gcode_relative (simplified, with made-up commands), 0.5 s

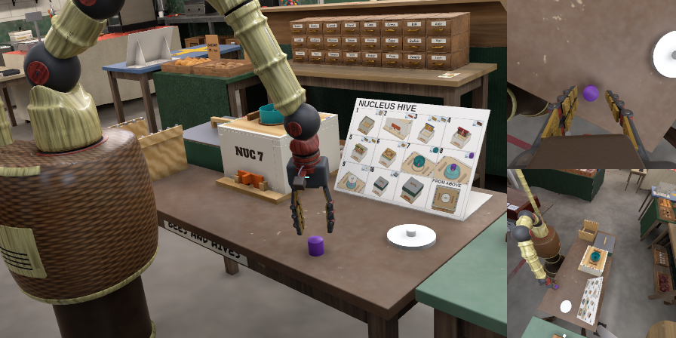R 268 -546 80, 13 4 -99, 26 -96 0, 60. Base. Camera -771 -1105 676, 77 54 -35, 53 -84 -12

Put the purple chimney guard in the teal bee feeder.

G91 G1 X-2.8 Y2.7 Z-26.1 A0.0 B-0.4 C0.0 S60.0
